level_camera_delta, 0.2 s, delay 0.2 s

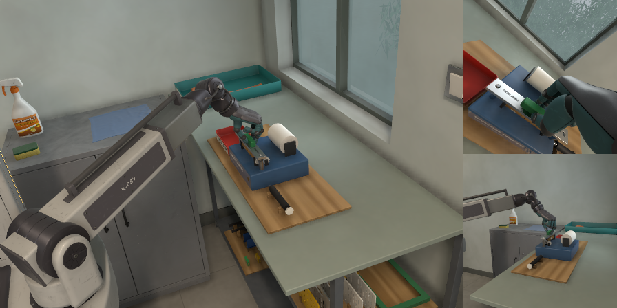R -14 654 1233, 0 100 0, 95 0 32, 10, tips 16 35 121, 23 59 122, 6 61 124, -8 28 67, -16 30 58. Camera 787, -6 49 87, 99 11 0

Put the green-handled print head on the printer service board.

R501492501500500501490t510550458i496470486m497463474r500500497l500501500
